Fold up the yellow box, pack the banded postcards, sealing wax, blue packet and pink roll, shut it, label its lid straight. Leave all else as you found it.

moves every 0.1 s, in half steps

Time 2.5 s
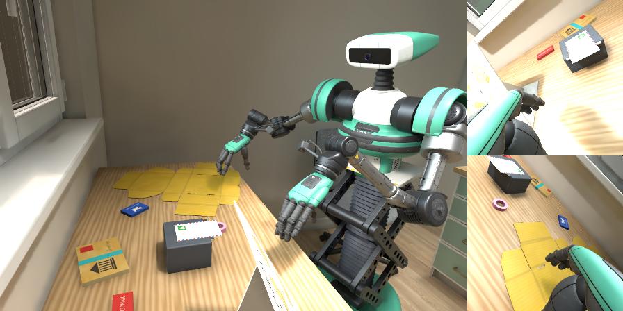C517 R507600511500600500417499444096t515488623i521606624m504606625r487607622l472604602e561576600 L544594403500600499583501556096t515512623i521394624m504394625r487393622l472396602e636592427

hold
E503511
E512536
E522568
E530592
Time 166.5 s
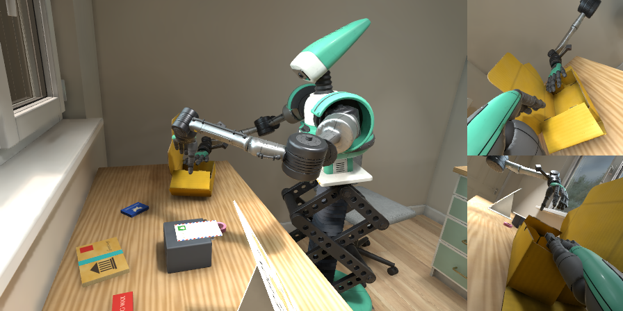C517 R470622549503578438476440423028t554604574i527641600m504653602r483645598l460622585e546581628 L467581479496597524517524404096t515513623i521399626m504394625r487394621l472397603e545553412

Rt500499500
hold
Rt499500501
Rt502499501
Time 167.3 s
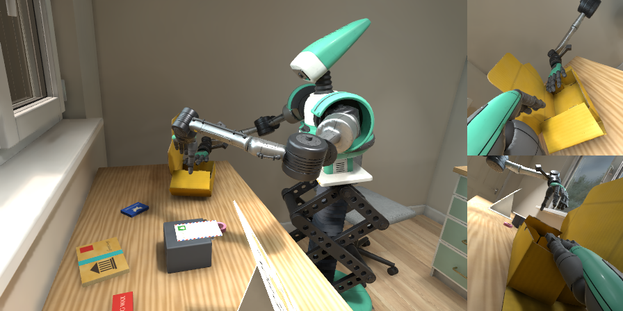C517 R470622549503578438476440423028t554605574i527642599m504653602r483645598l460622585e546581628 L467581479496597524517524404096t515513623i521399626m504394625r487394621l472397603e545553412

Rt503499501
Rl499496505
hold
Rt502499500
hold
Rt501500500
hold
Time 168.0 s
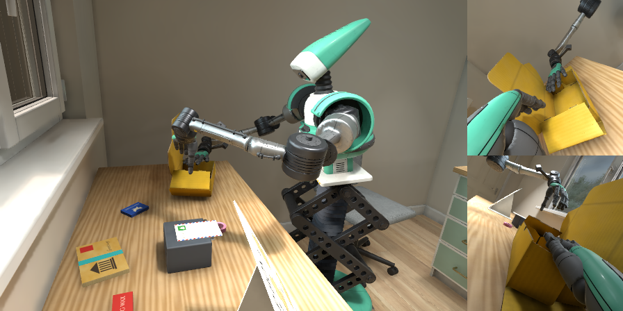C517 R470622549503578438476440424029t557603574i527642599m504653602r483645598l460624584e546581628 L467581479496597524517524404096t515513623i521399626m504394625r487394621l472397603e545553412

Rt499500500
Rt501499500l499494506
Rt499500501
hold
Rt498501501
Rt500499500l499496505
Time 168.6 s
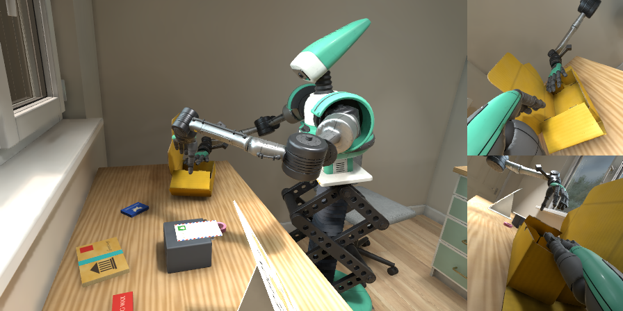C517 R470622549503578438476440423029t557603574i527642599m504653602r483645598l460622586e546581628 L467581479496597524517524404096t515513623i521399626m504394625r487394621l472397603e545553412

Rt500499500
Rt497501500
hold
hold
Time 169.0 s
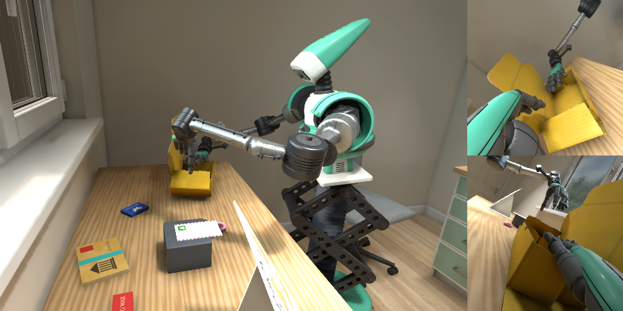C517 R470622549503578438477440424029t556603574i527642599m504653602r483645598l460624584e546581628 L467581479496597524517524404096t515513623i521399626m504394625r487394621l472397603e545553412

Rt497500500l500494506
Rt500499500
Rt499499500l499496505
Rt502498500l499496504
